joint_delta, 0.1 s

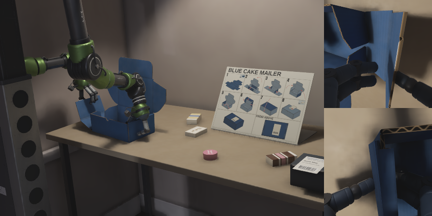R joints -11 -1 75 -25 -87 -73, 395 -172 800, -9 22 -97, 7 97 21, 4, tips 0 -11 128, 12 10 129, -12 10 129. L joints -7 -7 98 -18 -83 -83, 442 155 895, 11 -40 -91, 10 92 -39, 19, tips 0 27 130, 12 -9 131, -12 -9 131. Torso joints 798. Base. Camera -941 -1448 1423, 74 62 -26, 62 -78 -7

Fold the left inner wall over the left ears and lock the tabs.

R499501496501502502496t500510495i500491495m500491495 L361522522425392615495t500498500i500504500m500504500 B500500500
